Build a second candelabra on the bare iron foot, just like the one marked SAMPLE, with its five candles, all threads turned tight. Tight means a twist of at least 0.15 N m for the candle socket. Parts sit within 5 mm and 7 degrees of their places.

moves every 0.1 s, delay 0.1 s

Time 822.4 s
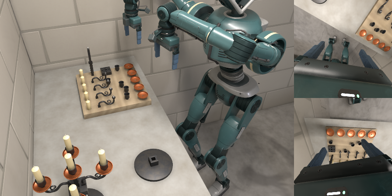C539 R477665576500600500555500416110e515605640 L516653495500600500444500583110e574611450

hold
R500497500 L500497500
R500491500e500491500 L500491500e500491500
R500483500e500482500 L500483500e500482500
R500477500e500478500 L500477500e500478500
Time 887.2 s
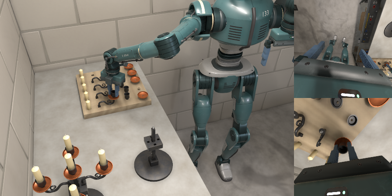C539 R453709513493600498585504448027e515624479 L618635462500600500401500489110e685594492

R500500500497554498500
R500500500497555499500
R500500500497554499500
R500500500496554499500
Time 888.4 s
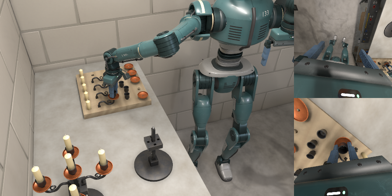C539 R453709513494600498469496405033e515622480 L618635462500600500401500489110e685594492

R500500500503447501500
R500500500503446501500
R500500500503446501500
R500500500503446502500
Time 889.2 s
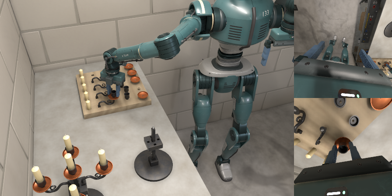C539 R453709513494600498597505474037e515624479 L618635462500600500401500489110e685593492

R500500500503447502500
R500500500503446501500
R500500499503446501500
R500500500503447502500
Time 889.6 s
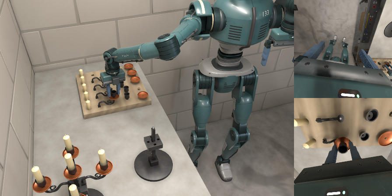C539 R453709513494600497584506553037e516625479 L618635462500600500401500489110e685593492

R500500500503446502500
R500500500504446501500
R500500500504446501500
R500500500503446501500
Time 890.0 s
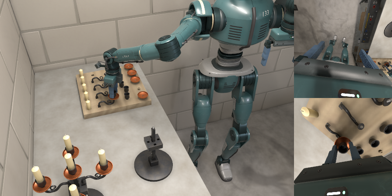C539 R453709513494600498517503598037e516626479 L618635462500600500401500489110e685593492

R500500500503446502500e501507499
R500500500503446502500
R500500501503446501500
R500500500503446501500
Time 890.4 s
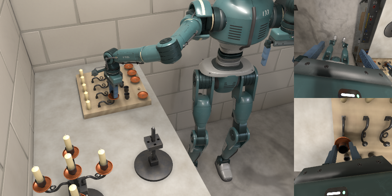C539 R453709513494600498439498579037e517629478 L618635462500600500401500489110e685593492

R500500500503447501500
R500500500503446501500
R500500500503446502500
R500500500503446502500
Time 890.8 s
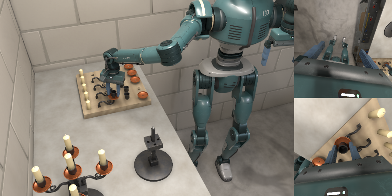C539 R453709513494600498401494509037e518631478 L618635462500600500401500489110e685593492

R500500500503446501500
R500500500503450501500
R500500500502469501500
R500500500501489500500
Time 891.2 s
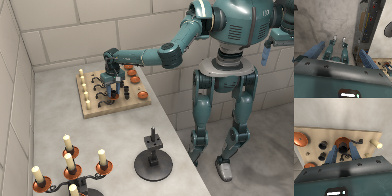C539 R453709513494600497422493438037e519634478 L618635462500600500401500489110e685593492

hold
hold
R500500501500501500463
hold
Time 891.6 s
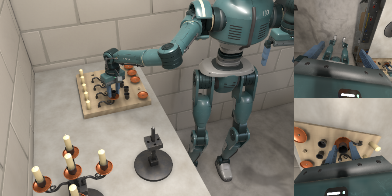C539 R453709513494600498424494435037e519634478 L618635462500600500401500489110e685593492

hold
hold
R500500500500504500500
R500500500499523500500
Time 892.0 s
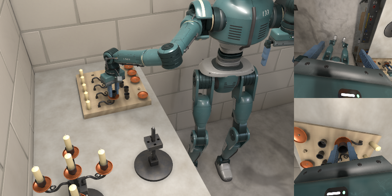C539 R453709513494600498424494436027e519634478 L618635462500600500401500489110e685593492

R500500501497544499500
R500500501496553499500
R500500500497553499500
R500500500497554499500
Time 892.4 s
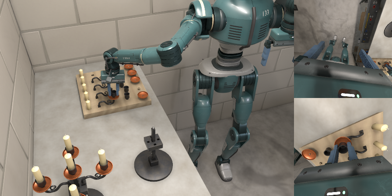C539 R453709513494600497400494495027e518632478 L618635462500600500401500489110e685593492

R500500500497555499500
R500500500497555499500
R500500500497554499500
R500500500497554499500
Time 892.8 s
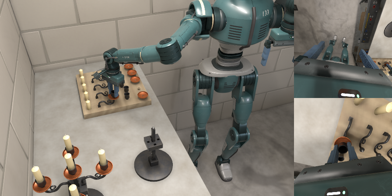C539 R453709513494600498429497571027e517629478 L618635462500600500401500489110e685593492

R500500500497554499500
R499500500497553499500
R499500500497554499500
R500500500497554499500
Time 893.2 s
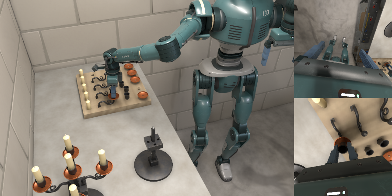C539 R453709513494600498504502600027e516627479 L618635462500600500401500489110e685593492

R500500500497555499500
R500500500497555499500
R500500500497554499500
R500500500497553499500
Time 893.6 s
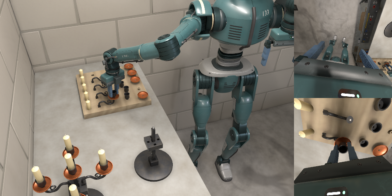C539 R453709513494600498577506564027e516625479 L618635462500600500401500489110e685593492

R500500500497554499500
R500500500497555499500
R500500500496554499500
R500500500496553499500
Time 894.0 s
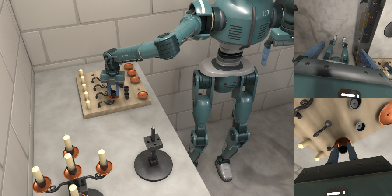C539 R453709513494600498599506487027e516624479 L618635462500600500401500489110e685593492

R500500500497554499500
R500500500497554498500
R500500500496554498500
R500500500496554499500
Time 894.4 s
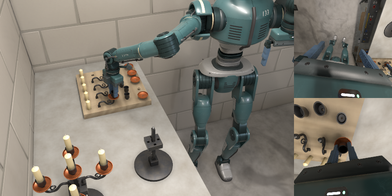C539 R453709513494600498557502418027e515623480 L618635462500600500401500489110e685593492

R500500500497554499500
R500500500497554499500
R500500500497551499500
R500500500498532499500
